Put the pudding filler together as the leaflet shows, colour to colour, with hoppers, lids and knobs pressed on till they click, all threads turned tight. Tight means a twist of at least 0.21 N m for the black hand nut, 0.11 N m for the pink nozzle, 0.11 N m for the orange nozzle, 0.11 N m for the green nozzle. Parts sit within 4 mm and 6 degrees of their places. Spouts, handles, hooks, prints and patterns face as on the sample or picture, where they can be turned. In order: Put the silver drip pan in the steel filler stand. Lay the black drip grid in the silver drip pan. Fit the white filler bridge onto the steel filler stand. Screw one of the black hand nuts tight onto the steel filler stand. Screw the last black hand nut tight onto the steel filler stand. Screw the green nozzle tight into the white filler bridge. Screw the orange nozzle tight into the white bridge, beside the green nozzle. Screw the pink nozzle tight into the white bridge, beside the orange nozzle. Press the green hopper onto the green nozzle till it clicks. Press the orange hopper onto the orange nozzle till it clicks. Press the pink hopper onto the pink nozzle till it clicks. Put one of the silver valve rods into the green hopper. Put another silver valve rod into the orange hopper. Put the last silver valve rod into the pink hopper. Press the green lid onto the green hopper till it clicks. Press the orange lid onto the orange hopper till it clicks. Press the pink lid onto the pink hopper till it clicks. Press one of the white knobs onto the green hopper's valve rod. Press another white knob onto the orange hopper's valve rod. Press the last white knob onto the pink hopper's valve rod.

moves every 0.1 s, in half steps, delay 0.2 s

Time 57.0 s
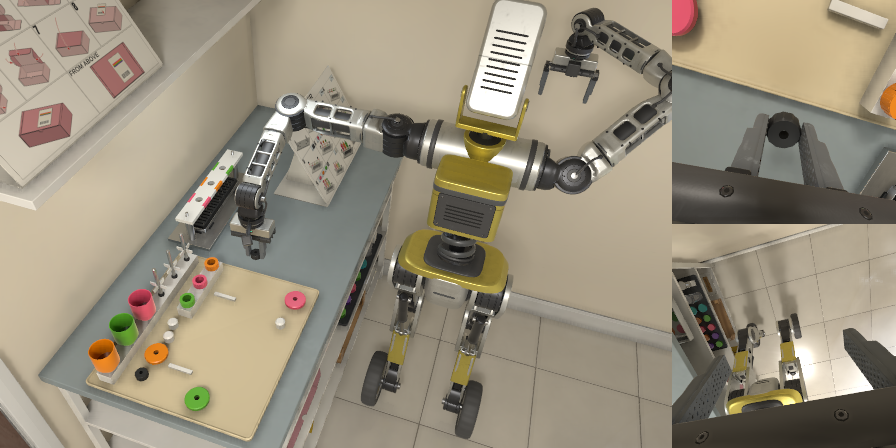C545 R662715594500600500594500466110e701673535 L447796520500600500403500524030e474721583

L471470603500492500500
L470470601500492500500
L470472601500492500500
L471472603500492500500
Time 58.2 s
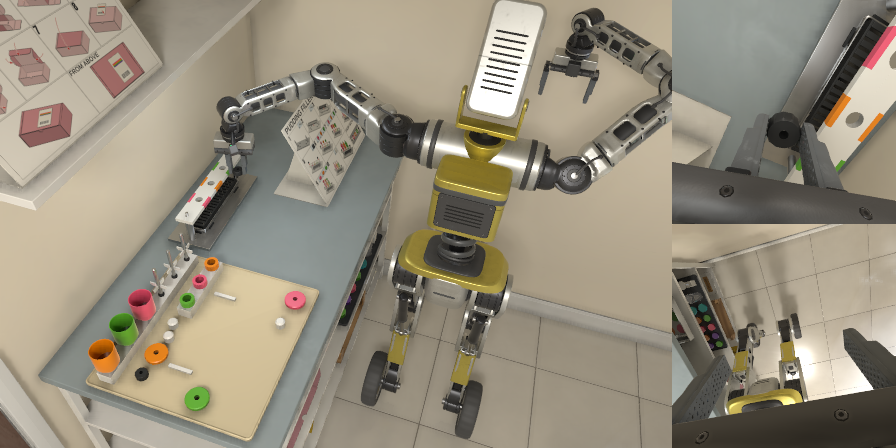C545 R662715594500600500594500466110e701673535 L427776587500600499400501505030e495715611

L471470603502492499500
L470474601502492499500
L471482594501492502500
L481504564501494502500
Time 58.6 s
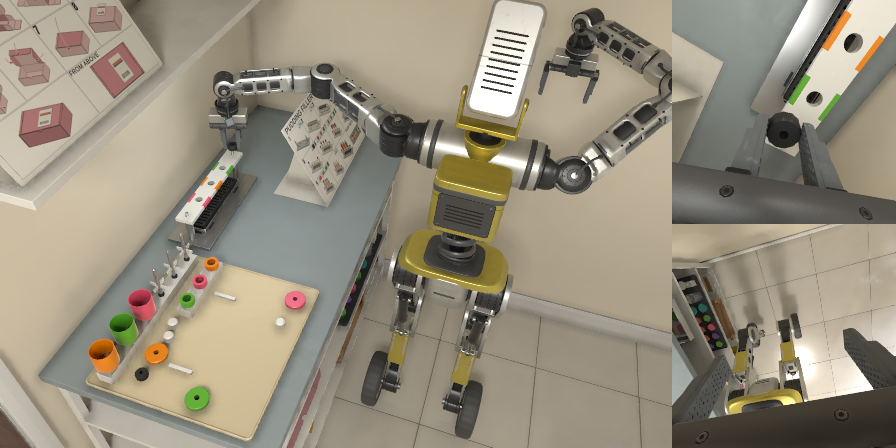C545 R662715594500600500594500466110e701673535 L422771607501600500400501500030e494715610

L489524531
L495522509503498501500
L499508503
hold
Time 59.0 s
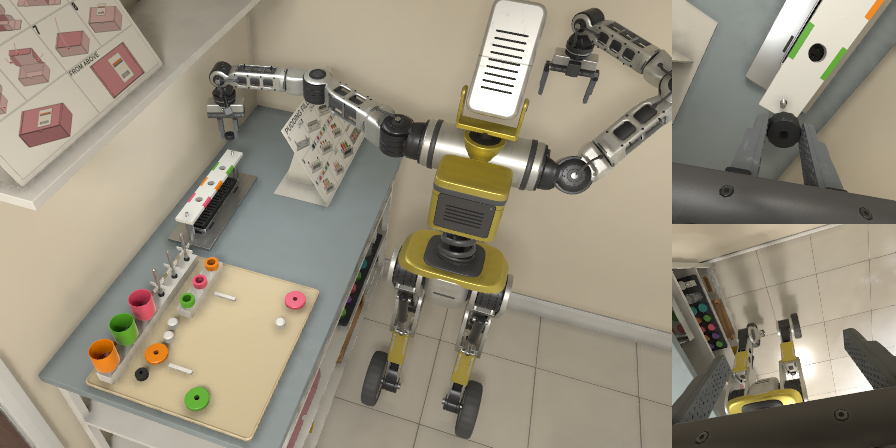C545 R662715594500600500594500466110e701673535 L418773619500600500400500496030e489717606

hold
L499508498500494500500
L499516498500484500500
L502522499500476500500
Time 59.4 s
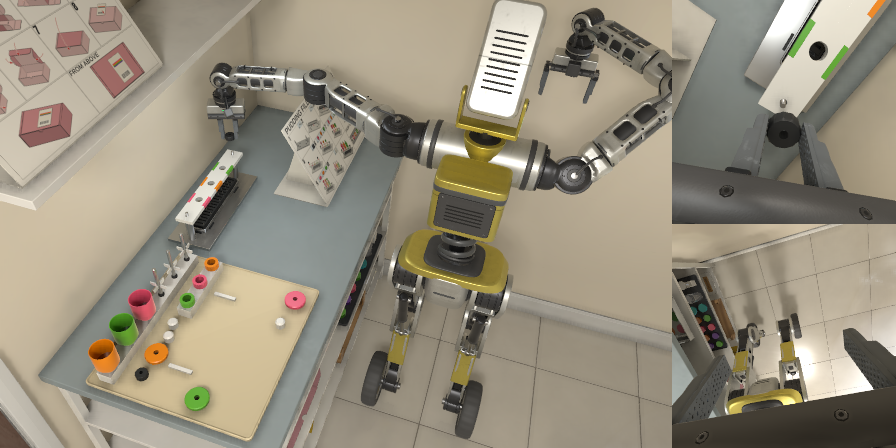C545 R662715594500600500594500466110e701673535 L418774619500600500400500494030e490718606

L502528499500470500500
L503532501500468500500
L502532499500470500500
L500530500500478500500e497506499
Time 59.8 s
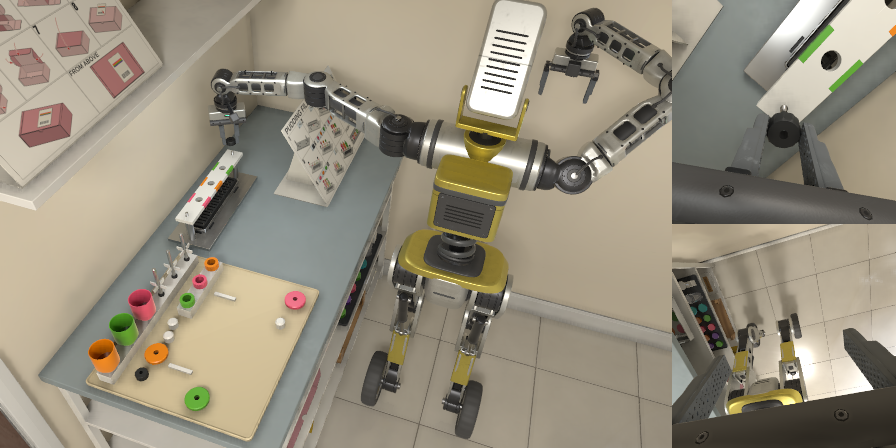C545 R662715594500600500594500466110e701673535 L419779619500600500404500473030e490721606

L500526500500486500500
L500524500500492500500
L500520500
L500512500
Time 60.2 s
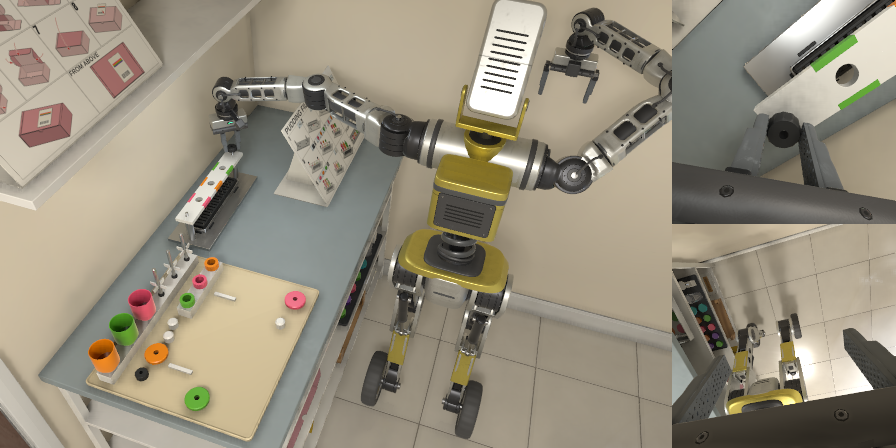C545 R662715594500600500594500466110e701673535 L419786618500600500408500461030e490722606

L500504500
hold
hold
L500500500500546500500
L500500500500592500500
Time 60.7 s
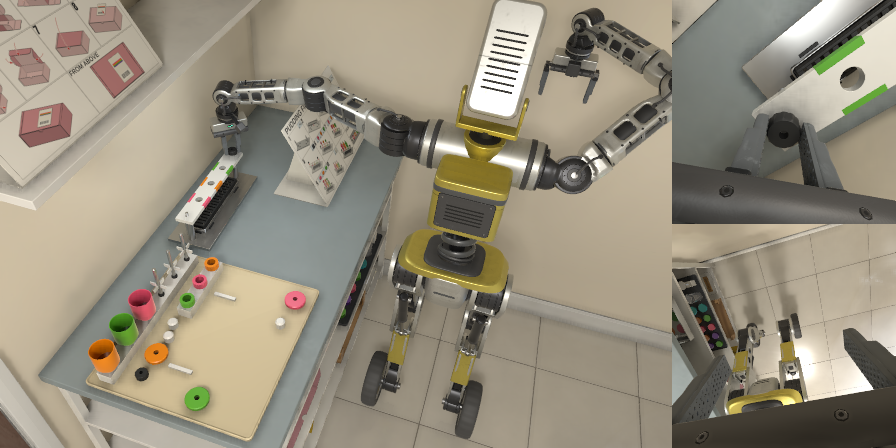C545 R662715594500600500594500466110e701673535 L419787618500600500408500461030e489723606

L501500502500608500500
L501500502500610500500e500490500
L501500502500610500500
L501500502499610498500
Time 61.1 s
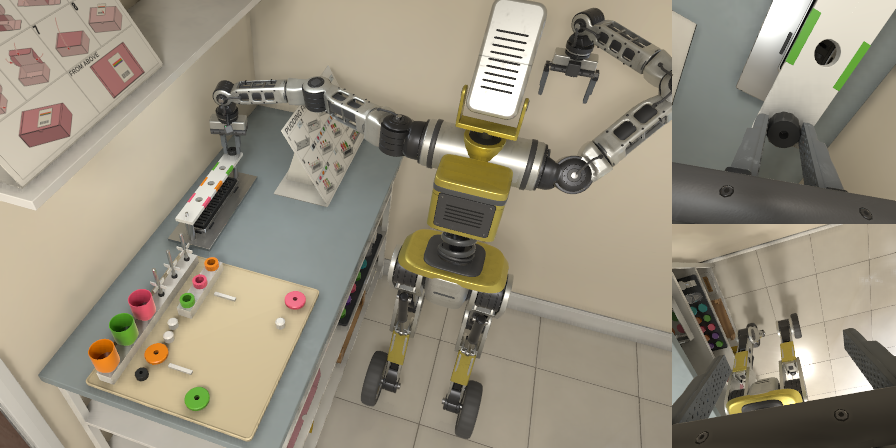C545 R662715594500600500594500466110e701673535 L419787618500600500401500514030e489724606

L500500500499610498500
L502500499502610499500
L503498501502610499500e501492502
L503498501500610500500
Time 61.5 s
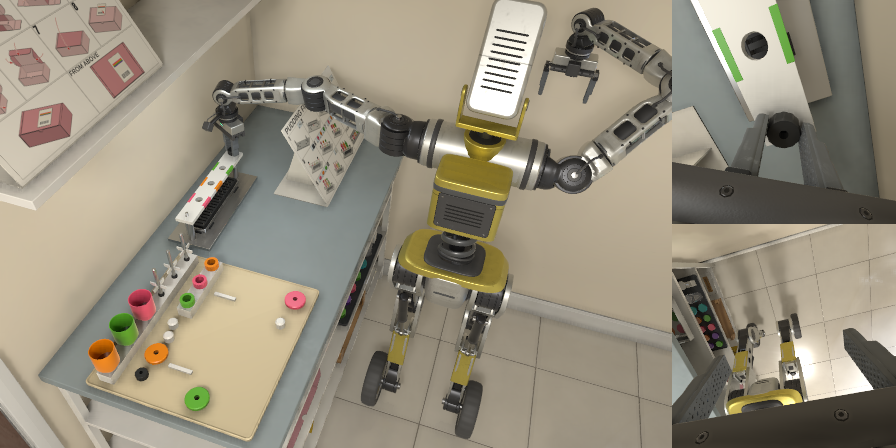C545 R662715594500600500594500466110e701673535 L419787618500600500452500588030e489723606

L503498501500608500500
L503498501501608497500
L502498499499610498500e497492499
L502498499500610500500
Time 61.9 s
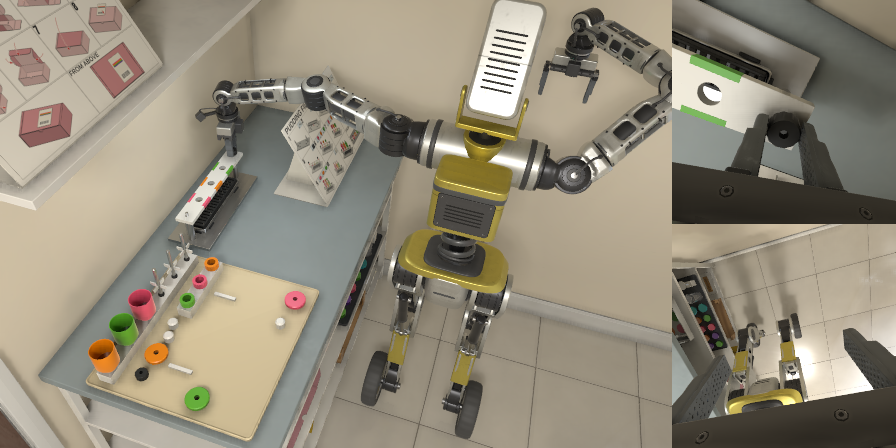C545 R662715594500600500594500466110e701673535 L419787619500600500522500598030e489722606

L502498499502610499500
L502498499500610500500
Re500502500 L502496499499610498500e497492497
L502496499499610498500
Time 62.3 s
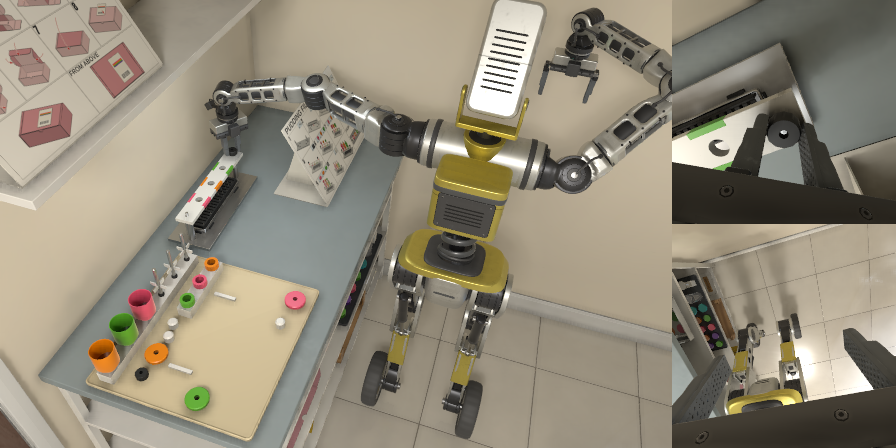C545 R662715594500600500594500466110e701673535 L419787619500600500591500541030e489721606

L502496499500610500500
L500496500500610500500
L500496500500610500500e496488495
L500496500500610500500
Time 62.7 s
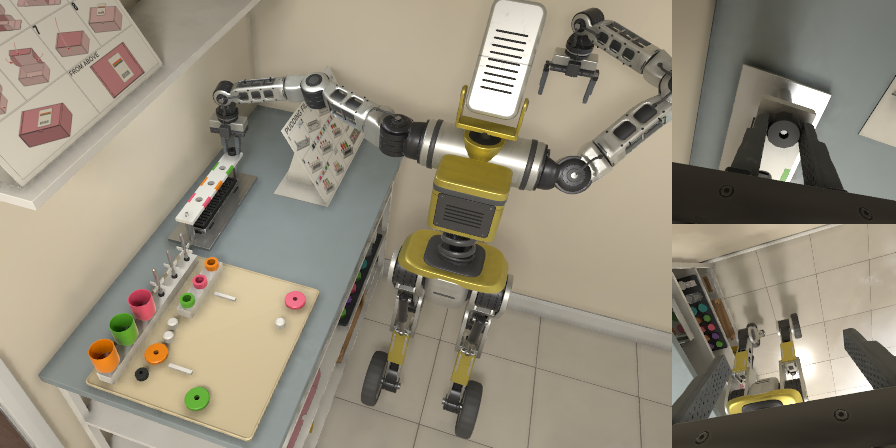C545 R662715594500600500594500466110e701673535 L419788619500600500595500470030e489720606

L500496500500610500500
L500496500500604500511
L500496500500566500500
L500498500500518500500
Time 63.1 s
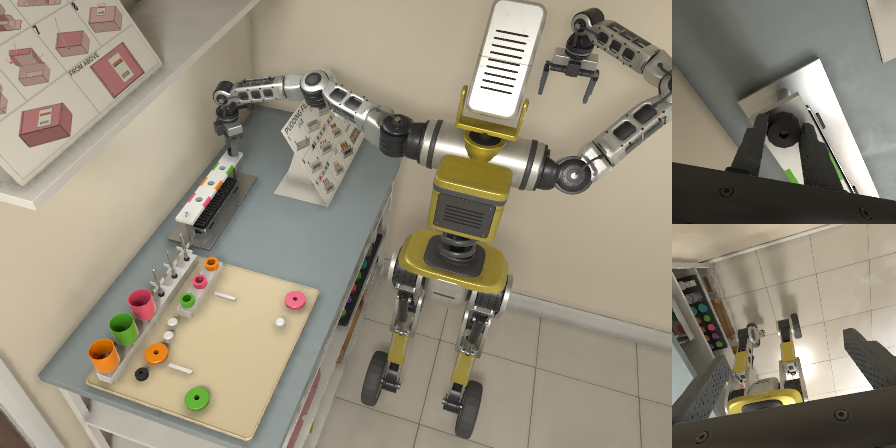C545 R662715594500600500594500466110e701674535 L419788619500600500543500410030e489719605

L499502498500460500500
L500502500500414500500
L500500500499394498500e498504496
L500500500499390498500
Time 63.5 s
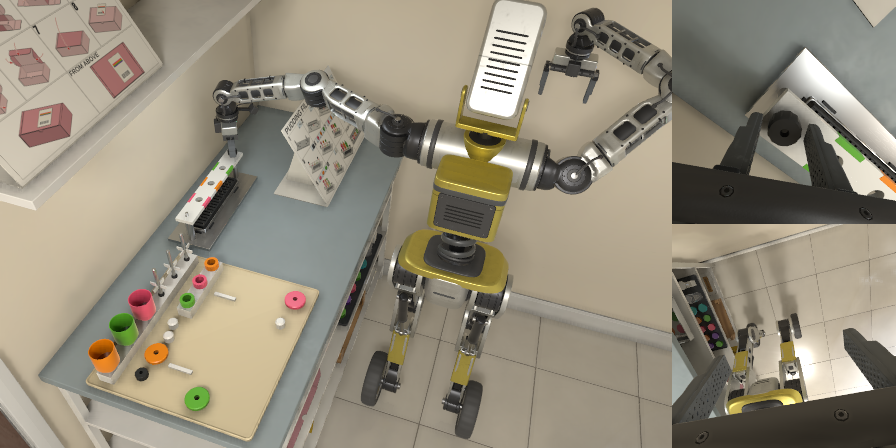C545 R662715594500600500594500466110e701673535 L419787619500600500527500404041e489719605

L499500498500390500500
L500500500500390500500
L503500501500390500500e501502502
L500500500500390500500
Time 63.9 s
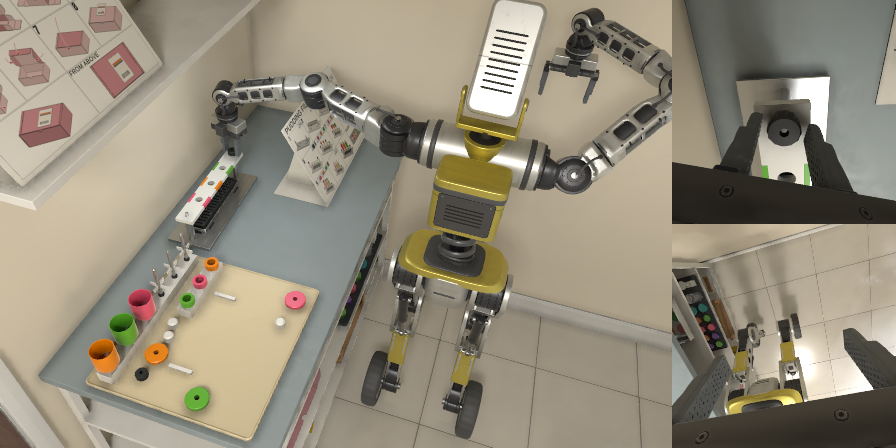C545 R662715594500600500594500466110e701673535 L419787618500600500589500454041e488720605

L500500500500392500500
L499500498500392500500e499500498
L500500500500390500500
L500500500500390500500
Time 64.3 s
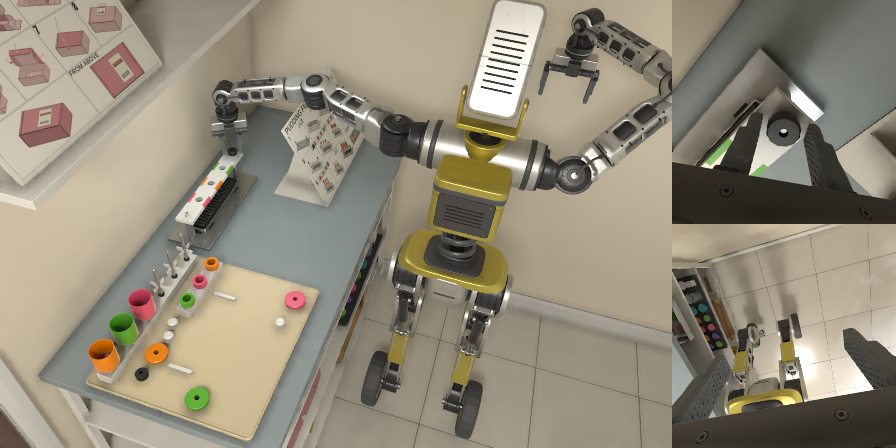C545 R662715594500600500594500466110e701674535 L419787619500600500590500543041e489721605

L500500500500390500500
L500500500500390500500
L500500500500390500500e498498501
L500500500500390500500
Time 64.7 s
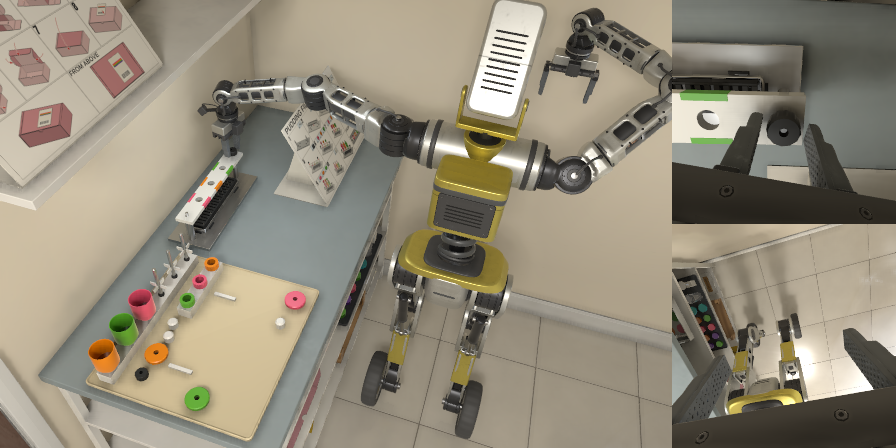C545 R662715594500600500594500466110e701674535 L419787619500600500529500596041e489722606

L500500500500390500500
L500500500500392500500
L500500500500392500500
L500500500500390500500e500498500
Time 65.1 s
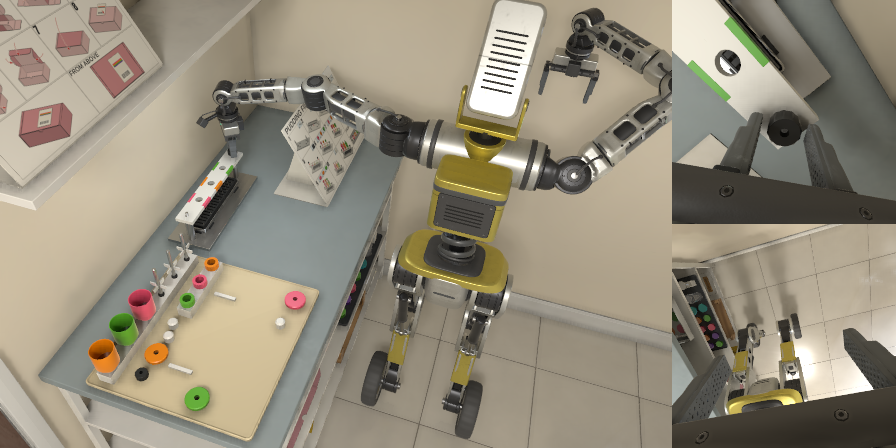C545 R662715594500600500594500466110e701673535 L419787618500600500459500591041e489722606

L500500500500390500500
L500500500500390500500
L500500500500390500500
L501500502500398500460
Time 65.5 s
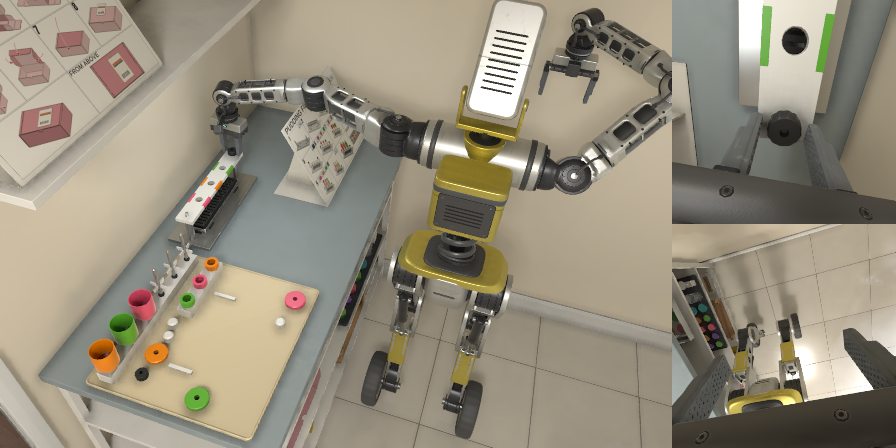C545 R662715594500600500594500466110e701674535 L419787619500600500405500532041e489723606

L500500500500434500460
L500500500500482500469e497494499
L500500500500540500500
L500500500500586500500
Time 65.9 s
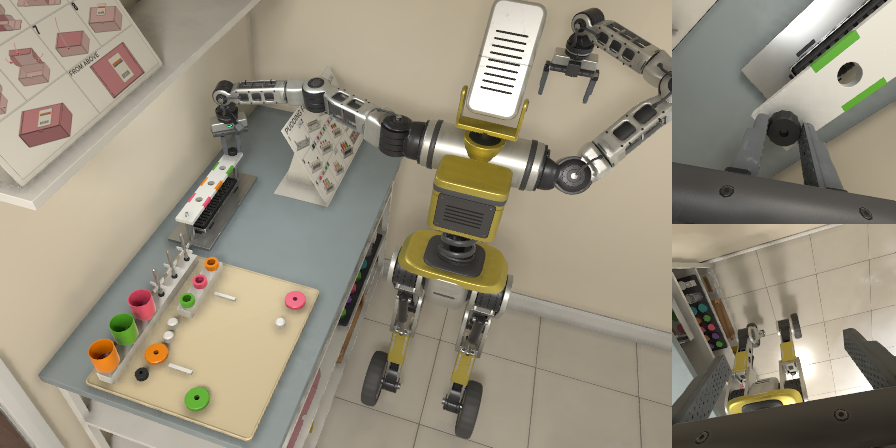C545 R662715594500600500594500466110e701674535 L419787619500600500407500464030e489724606

L500500500500606500500
L500500500500610500500e500494500
L500500500500610500500
L500500500500610500500
